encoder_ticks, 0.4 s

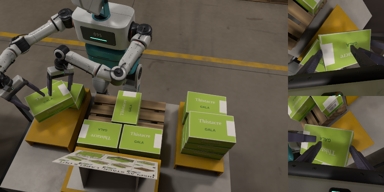R joints 77 39 -56 64 -84 106 -27, 543 -242 1022, -13 42 -90, 77 -52 -36, 103. L joints 81 -6 -74 90 -118 97 145, 437 -147 1019, 32 -18 -93, 76 -54 36, 103. Torso joints 390. Base. Camera 1028 517 2068, -55 -15 -82, -28 96 1
2926,2490,1413,2771,1090,3252,1745,103,2975,1976,1211,3071,703,3151,3693,103,390,0,0,2048

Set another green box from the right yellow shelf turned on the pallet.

2965,2488,1322,2772,1181,3268,1668,98,2975,1923,1196,3088,644,3193,3868,98,390,0,0,2048
